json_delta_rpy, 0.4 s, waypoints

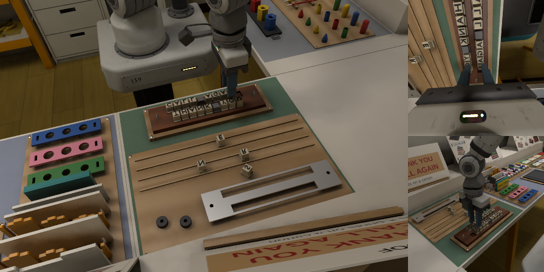R 377 168 863, 0 0 -100, -100 0 0, 26. Camera 921 -12 1349, -64 13 -75, 26 96 -6

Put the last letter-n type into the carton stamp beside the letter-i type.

{"arm": {"position": {"x": 120.1, "y": -81.4, "z": 2.7}, "rotation": {"roll": -0.1, "pitch": 0.1, "yaw": 0.0}}}
